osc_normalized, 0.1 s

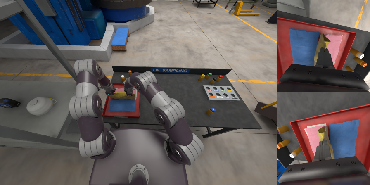R 510 104 145, 27 1 -96, -96 -1 -27, 2. L 508 282 141, 26 5 -96, 97 -1 26, 2. Base. Camera 16 6 879, 57 3 -82, 5 -100 0

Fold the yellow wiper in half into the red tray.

[-0.037, -0.002, -0.032, 0.000, -0.009, -0.003, 1.00, -0.035, 0.000, -0.036, 0.001, -0.020, 0.000, 1.00, 0.000, 0.000, 0.000]
